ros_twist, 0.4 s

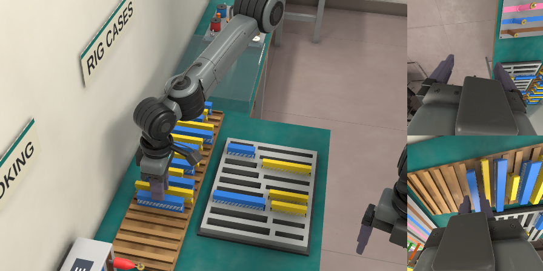R 379 -297 67, 0 0 -100, -96 -27 0, 24. L 449 209 228, 0 0 -100, 0 -100 0, 94. Base. Camera 1081 187 953, -67 -36 -65, -48 88 1

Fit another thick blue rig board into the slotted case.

right_twist: {linear: {x: 0.001, y: -0.001, z: -0.033}, angular: {x: 0.00, y: 0.00, z: 0.00}}
right_gripper: {position: 0.024}
left_twist: {linear: {x: 0.000, y: 0.000, z: 0.000}, angular: {x: 0.00, y: 0.00, z: 0.00}}
left_gripper: {position: 0.094}
cmd_vel: {linear: {x: 0.000, y: 0.000}, angular: {z: 0.000}}
